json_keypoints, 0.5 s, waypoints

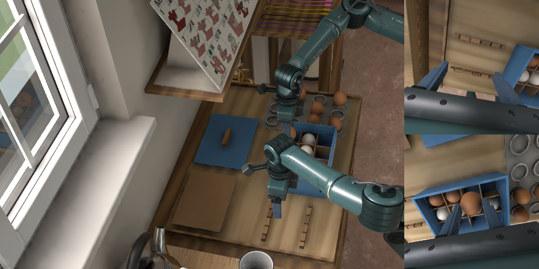R 517 -122 142, 0 0 -100, -20 -98 0, 40. L 539 144 140, 0 0 -100, -19 -98 0, 86. Base. Camera 513 1111 1428, 15 -68 -72, -99 -10 -11
{"right": {"points": [517.4, -121.5, 261.6, 523.0, -92.6, 141.5, 511.3, -150.9, 141.6]}, "left": {"points": [539.0, 143.2, 259.6, 528.8, 91.4, 139.5, 549.1, 195.8, 139.8]}, "base": [0.0, 0.0, 0.000]}

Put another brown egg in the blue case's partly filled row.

{"right": {"points": [516.3, -121.7, 216.6, 522.6, -93.8, 96.6, 511.8, -149.7, 96.5]}, "left": {"points": [539.8, 144.3, 259.7, 528.7, 91.9, 139.9, 548.8, 196.3, 139.5]}, "base": [-0.4, -0.2, 0.000]}
